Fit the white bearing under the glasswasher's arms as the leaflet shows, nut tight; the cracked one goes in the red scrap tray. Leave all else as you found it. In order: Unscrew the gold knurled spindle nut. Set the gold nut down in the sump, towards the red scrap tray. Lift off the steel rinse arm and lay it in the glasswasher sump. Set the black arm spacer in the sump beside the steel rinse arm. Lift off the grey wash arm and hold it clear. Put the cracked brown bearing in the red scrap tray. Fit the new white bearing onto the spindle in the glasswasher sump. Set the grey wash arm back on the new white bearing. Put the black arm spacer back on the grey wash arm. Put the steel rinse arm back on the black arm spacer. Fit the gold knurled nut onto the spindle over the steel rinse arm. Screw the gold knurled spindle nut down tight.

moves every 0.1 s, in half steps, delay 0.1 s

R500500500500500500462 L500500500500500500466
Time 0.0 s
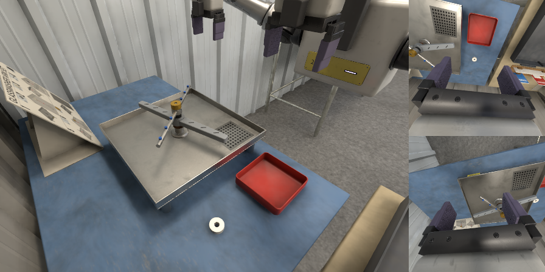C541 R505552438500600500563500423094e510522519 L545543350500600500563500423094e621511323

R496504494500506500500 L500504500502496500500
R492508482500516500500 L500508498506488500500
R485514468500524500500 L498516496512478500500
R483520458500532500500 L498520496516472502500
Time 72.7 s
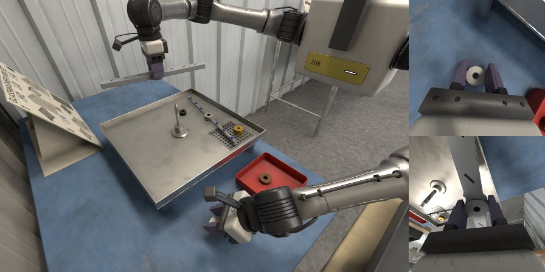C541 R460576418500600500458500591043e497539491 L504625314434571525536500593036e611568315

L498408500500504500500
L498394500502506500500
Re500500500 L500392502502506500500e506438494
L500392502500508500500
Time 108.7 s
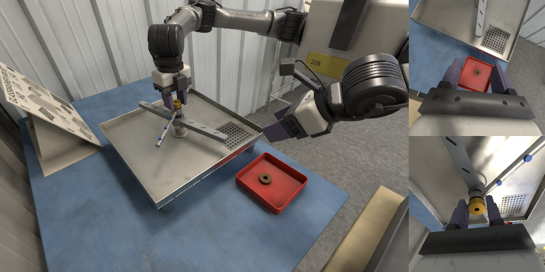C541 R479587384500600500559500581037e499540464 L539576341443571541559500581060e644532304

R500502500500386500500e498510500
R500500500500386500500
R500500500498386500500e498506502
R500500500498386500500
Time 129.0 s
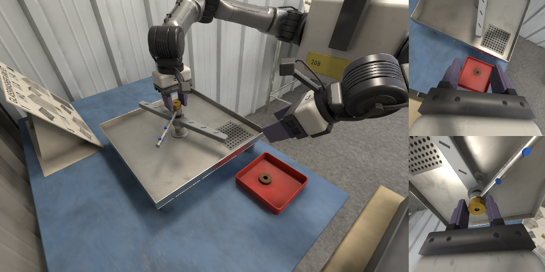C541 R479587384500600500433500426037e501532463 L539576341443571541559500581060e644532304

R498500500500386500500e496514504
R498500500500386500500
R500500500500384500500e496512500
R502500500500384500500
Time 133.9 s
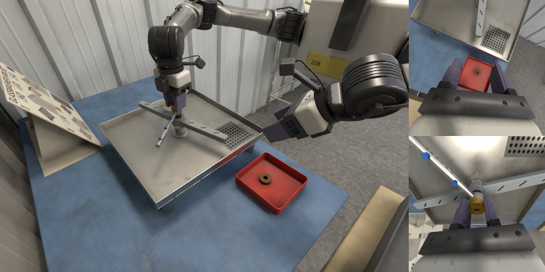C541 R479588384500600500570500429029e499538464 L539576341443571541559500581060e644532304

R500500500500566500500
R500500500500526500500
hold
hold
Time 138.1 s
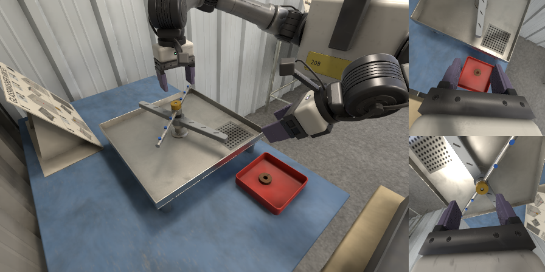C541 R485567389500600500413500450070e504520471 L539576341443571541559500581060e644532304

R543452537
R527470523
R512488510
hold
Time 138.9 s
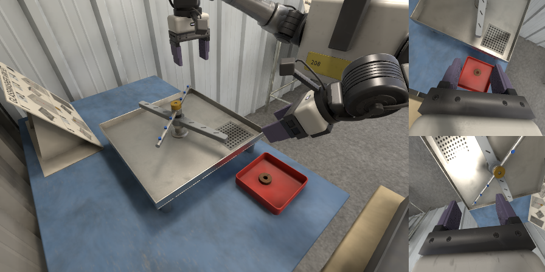C541 R493558396500600500414500450070e505516477 L539576341443571541559500581060e644532304

hold
hold
hold
hold
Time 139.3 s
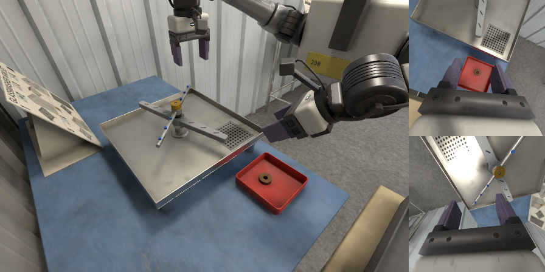C541 R493558396500600500414500450070e505516477 L539576341443571541559500581060e644532304

done
